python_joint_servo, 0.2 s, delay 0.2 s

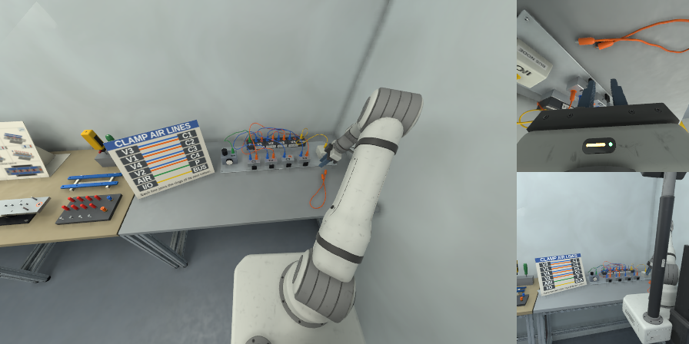R joints 29 46 90 29 50 64, 614 -212 100, 14 35 -93, -92 38 1, 29. Torso joints 528. Base. Camera 1 147 755, 65 -3 -76, -4 -100 0
arm.servo_j([0.505, 0.804, 1.573, 0.500, 0.880, 1.116])
arm.gripper.move(0.029)
torso.move(0.528)
base.move(0.000, 0.000, 0.000)

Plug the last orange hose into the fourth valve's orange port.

arm.servo_j([0.561, 0.775, 1.677, 0.676, 0.747, 1.194])
